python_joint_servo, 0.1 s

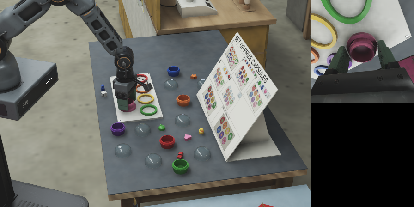R joints -22 47 103 0 30 24, 482 170 26, 1 0 -100, -2 -100 0, 63. Torso joints 583. Base. Camera 1149 -1334 1084, -29 79 -55, 94 33 -2
arm.servo_j([-0.383, 0.818, 1.796, -0.004, 0.518, 0.412])
arm.gripper.move(0.063)
torso.move(0.583)
base.move(0.000, 0.000, 0.000)

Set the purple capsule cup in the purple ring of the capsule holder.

arm.servo_j([-0.383, 0.794, 1.805, -0.004, 0.533, 0.411])
